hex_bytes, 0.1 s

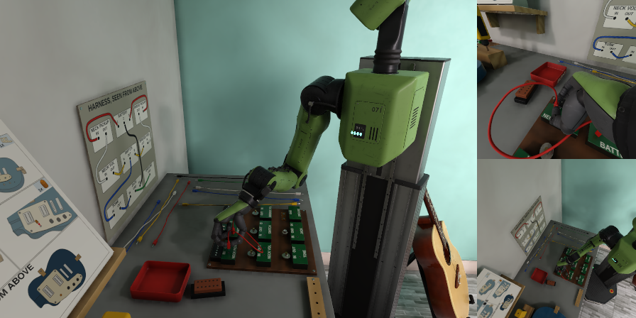R -39 564 705, -1 86 -50, -100 -5 -6, 0, tips 18 35 107, 19 55 109, 6 45 63, -10 43 56. Base. Camera 1412, -1 38 92, 100 2 0

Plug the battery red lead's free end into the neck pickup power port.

7F27FF8158048017F1FFF800800800800800800800800800800800800800800800
